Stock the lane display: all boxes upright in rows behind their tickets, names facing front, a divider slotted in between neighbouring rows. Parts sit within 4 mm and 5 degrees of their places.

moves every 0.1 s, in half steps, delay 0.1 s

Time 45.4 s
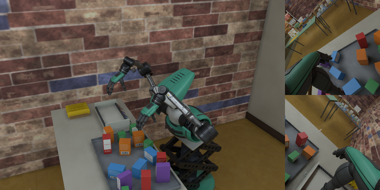C526 R456689658500600500413500451096t515488623i521606624m504606625r487607622l472604602e503679742 L504700574500600501587500550096t515512623i521394624m504394625r487393622l472396602e583695540

hold
R502494501 L502492501
R505480504499500502500e510480503 L503480502499500502500e485500496
R508462503e518456506 L505464504e479492494
R508448503e522436507 L508450503e481478498
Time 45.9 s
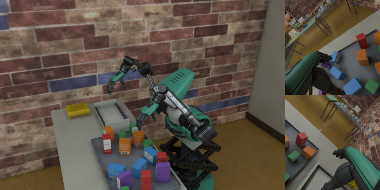C526 R456685659499600499413499451096t515488623i521606624m504606625r487607622l472604602e505676742 L505696574499600500587501549096t515512623i521394624m504394625r487393622l472396602e581694539

R506444502e519432502 L508442503e485468504
R503444502e517434501 L503444502500500500500e485468506
R499448502e517438501 L498450499e490466507
R497454500e514442501 L498456499e495466506
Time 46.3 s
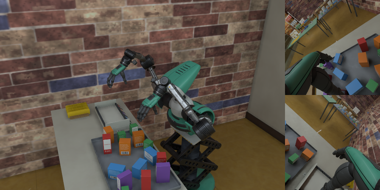C526 R457673659499600499413499451096t515488623i521606624m504606625r487607622l472604602e509662743 L506684575499600500587501549096t515512623i521394624m504394625r487393622l472396602e578687541

R498458499e512444501 L498458499e497466508
R500458500e512444501 L500458500e498466506
R500458500e512444501 L500458500e497466508
R498458499e510446500 L500458500e497468508
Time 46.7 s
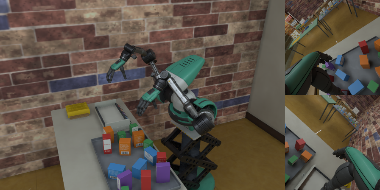C526 R457665659499600499413499451096t515488623i521606624m504606625r487607622l472604602e511653743 L506677575499600500587501549096t515512623i521394624m504394625r487393622l472396602e578682542

R497460498e508448499 L498460499e496468509
R497462498e508450499 L497462498e493472510
R496466499e506452499 L496466499501500498500e491478508
R496472499500500500500e503454502 L496474499e492482507
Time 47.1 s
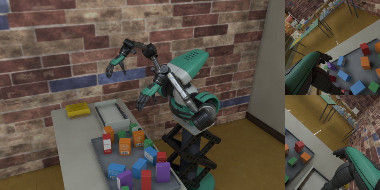C526 R456656659500600499413499451096t515488623i521606624m504606625r487607622l472604602e513640742 L505668574499600500587501549096t515512623i521394624m504394625r487393622l472396602e576675544

R497488498e500468503 Le489498504
L497500498
R498504499
L498498499
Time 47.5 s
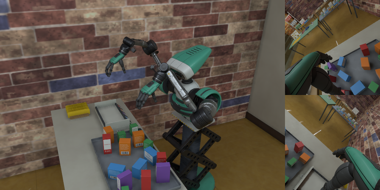C526 R456656658500600500413500451096t515488623i521606624m504606625r487607622l472604602e513636743 L504667574500600500587500549096t515512623i521394624m504394625r487393622l472396602e575675544

R500496500500500500500
hold
hold
Ri501500500r500489501l500498501
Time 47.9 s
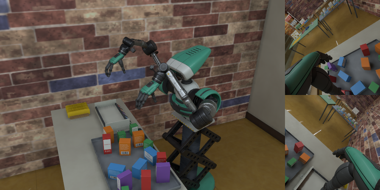C526 R456655658500600500413500451096t515488623i521606624m504606625r487607622l472604602e513636742 L504666574499600500587500549096t515512623i521394624m504394625r487393622l472396602e575674544

Ri502500500m501500500r500458494l502476507
Ri502500500m502500500r502437467l506446496
Rm502500500r503450448l507440468
Rl505463455
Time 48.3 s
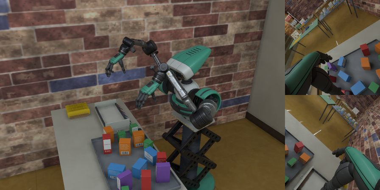C526 R456655658500600500413500451096t515488623i523605624m505606625r489549601l476561605e513636742 L504666574500600500587500549096t515512623i521394624m504394625r487393622l472396602e575674544

Rl501490465
Rl500500486
Rr500501495l500501494
L515506494500496500500
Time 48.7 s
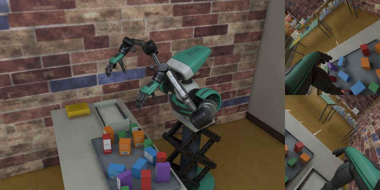C526 R456655658500600500413500451096t515488623i523606624m506606625r490539569l478538562e513636742 L504666574500600500587500549096t515512623i521394624m504394625r487393622l472396602e575674544

L535516484500492500500e549498482
L564532468500486500500e594494476
L591544456500480500500e619506472
R503496500 L609552449501476498500e628526477
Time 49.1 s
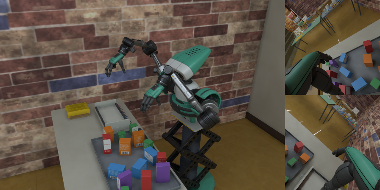C526 R455655658500600500413500451096t515488623i523606624m506606625r490540566l479539560e513636742 L513671570499600500583500555096t515512623i521394624m504394625r487393622l472396602e584674541

L616556447501474498500
L616558447500474497500
L614558446500474497500
L615558444498474499500
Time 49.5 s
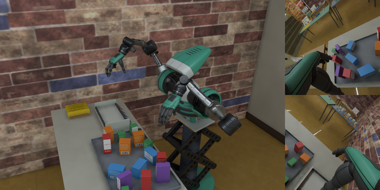C526 R456655658500600500413500451096t515488623i523606624m506606625r490540566l479539560e513636742 L539685558500600501570500571096t515512623i521394624m504394625r487393622l472396602e619683540

L618558444498474499500
L616556447500476497500e650528581
L609554449500476497500e631532592
L593546457500480497500
